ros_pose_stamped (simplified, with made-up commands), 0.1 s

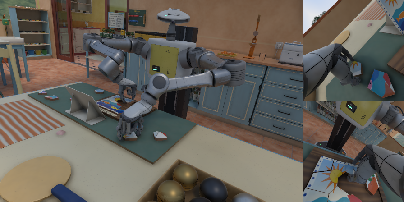R 492 27 37, -10 3 -99, -94 33 10, 23, tips 14 22 134, 16 76 136, 7 47 71, -11 46 63. L 746 262 26, 2 -1 -100, -96 30 -2, 41, tips 12 -11 134, 16 -91 135, 7 -47 80, -11 -43 71. Base. Camera 1250 690 444, -77 -52 -37, -58 81 8
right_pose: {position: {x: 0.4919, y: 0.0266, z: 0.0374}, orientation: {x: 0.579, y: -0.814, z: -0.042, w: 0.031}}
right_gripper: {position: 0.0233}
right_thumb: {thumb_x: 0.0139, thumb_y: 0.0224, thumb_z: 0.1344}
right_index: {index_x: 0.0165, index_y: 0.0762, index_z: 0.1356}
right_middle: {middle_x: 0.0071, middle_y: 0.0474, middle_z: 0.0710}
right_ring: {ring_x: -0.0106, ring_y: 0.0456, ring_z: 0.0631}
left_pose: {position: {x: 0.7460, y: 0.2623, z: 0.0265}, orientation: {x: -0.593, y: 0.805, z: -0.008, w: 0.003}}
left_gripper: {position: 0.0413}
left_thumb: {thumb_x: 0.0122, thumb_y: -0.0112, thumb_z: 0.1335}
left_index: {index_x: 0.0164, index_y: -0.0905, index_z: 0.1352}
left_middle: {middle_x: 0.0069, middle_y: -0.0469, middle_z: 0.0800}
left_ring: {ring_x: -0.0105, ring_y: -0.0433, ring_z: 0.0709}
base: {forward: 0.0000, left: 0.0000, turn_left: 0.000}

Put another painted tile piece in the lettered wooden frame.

right_pose: {position: {x: 0.4918, y: 0.0267, z: 0.0368}, orientation: {x: 0.579, y: -0.814, z: -0.042, w: 0.031}}
right_gripper: {position: 0.0087}
right_thumb: {thumb_x: 0.0129, thumb_y: 0.0273, thumb_z: 0.1334}
right_index: {index_x: 0.0175, index_y: 0.0712, index_z: 0.1346}
right_middle: {middle_x: 0.0070, middle_y: 0.0474, middle_z: 0.0709}
right_ring: {ring_x: -0.0106, ring_y: 0.0456, ring_z: 0.0630}
left_pose: {position: {x: 0.7460, y: 0.2624, z: 0.0262}, orientation: {x: -0.593, y: 0.805, z: -0.008, w: 0.003}}
left_gripper: {position: 0.0401}
left_thumb: {thumb_x: 0.0122, thumb_y: -0.0122, thumb_z: 0.1336}
left_index: {index_x: 0.0164, index_y: -0.0886, index_z: 0.1353}
left_middle: {middle_x: 0.0069, middle_y: -0.0469, middle_z: 0.0801}
left_ring: {ring_x: -0.0105, ring_y: -0.0433, ring_z: 0.0705}
